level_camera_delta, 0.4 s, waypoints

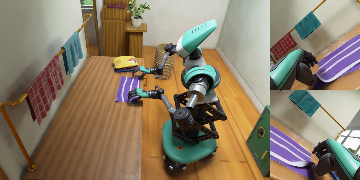R 24 902 1444, -71 70 7, -70 -71 6, 32, tips 15 23 124, 21 70 125, 4 70 125, -12 70 122, -28 73 109. L -4 904 1138, -70 71 7, 71 70 -7, 32, tips 15 -23 124, 21 -70 125, 4 -70 125, -12 -70 121, -28 -72 109. Base. Camera 1737, 1 59 81, 100 -2 0

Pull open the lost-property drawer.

R507501528500500494501t500500500i500500500m500500499r500500500l500500500 L502500473500500493501t500500500i500500500m500499500r499500500l500500500 B500500500
